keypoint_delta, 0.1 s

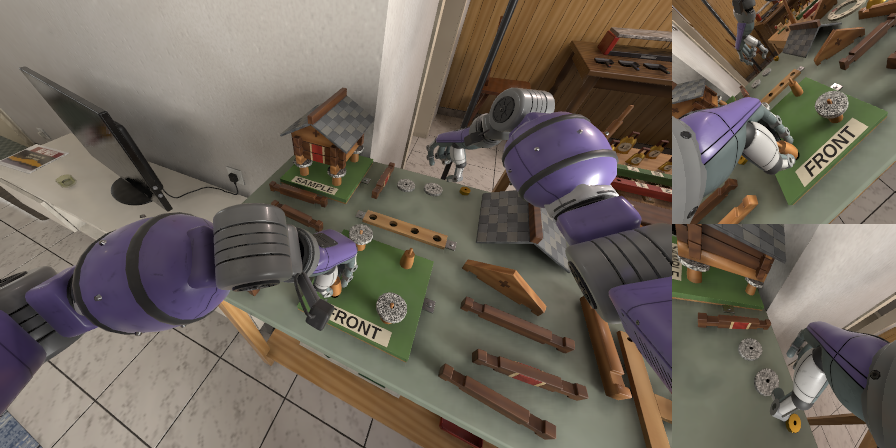R 263 382 520, 0 100 0, -36 0 93, 36, tips 15 12 112, 15 83 113, 6 43 74, -10 40 66. L -1 386 211, 0 100 -1, -63 -1 -78, 15, tips 15 -30 124, 24 -60 126, 6 -61 125, -10 -44 55. Base. Head 0 48. Camera 441, 0 74 67, 100 0 0

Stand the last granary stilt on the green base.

R500500500502500496498500504t500500499i500500501m500500500r500500500 L500508500509500511491499488t501484495i498509497m500507497r500501500 B500500500
